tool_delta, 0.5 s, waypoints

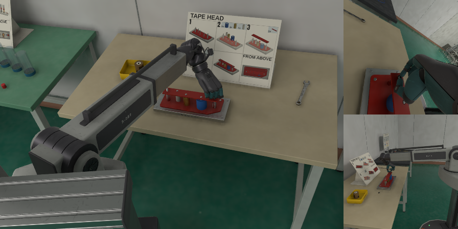R 81 974 1041, 0 100 1, 60 1 -80, 0, tips 18 37 104, 19 57 103, 7 33 71, -8 29 65, -17 31 58. Base. Camera 1058, -7 71 70, 100 10 0

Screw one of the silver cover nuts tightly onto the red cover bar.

R503497502504505599500t500511492i502490494m500500500r499500498l501500499 B500500500
